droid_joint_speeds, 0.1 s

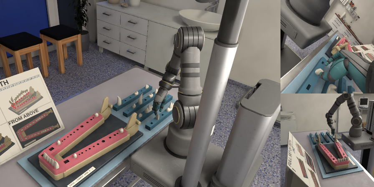R joints 36 17 -11 126 29 70 -155, 269 -128 886, -1 0 -100, 0 100 0, 14, tips 12 21 104, 13 58 105, 5 36 62. Torso joints 536. Base. Camera -247 708 1608, 51 -67 -54, -77 -64 7

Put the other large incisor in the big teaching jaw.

[0.04, 0.24, 0.03, 0.03, 0.12, -0.25, -0.22, 0.83, 0.000, 0.000, 0.000, 0.000, 0.000, 0.000, 0.000, 0.000, 0.000, 0.000, 0.000, 0.000, 0.00]
